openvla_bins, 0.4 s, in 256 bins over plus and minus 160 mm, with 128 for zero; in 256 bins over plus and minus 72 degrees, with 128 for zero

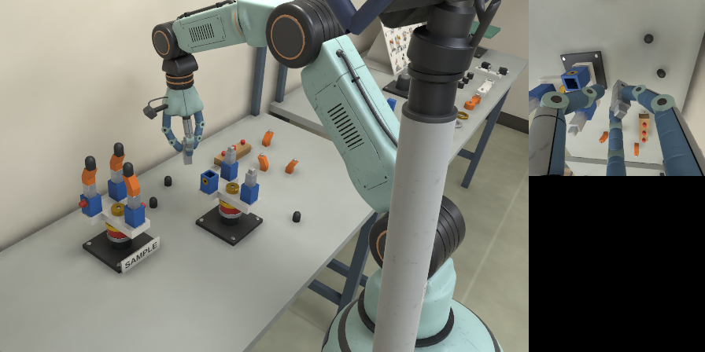R -182 -73 1167, 1 85 53, -32 -50 81, 24, tips 0 -26 146, 16 7 148, -15 7 148. Base. Camera 1609, 11 -82 -57

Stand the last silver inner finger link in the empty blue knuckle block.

162 135 91 131 93 92 17 128 128 128 128 128 128 128 128 128 128 128 128
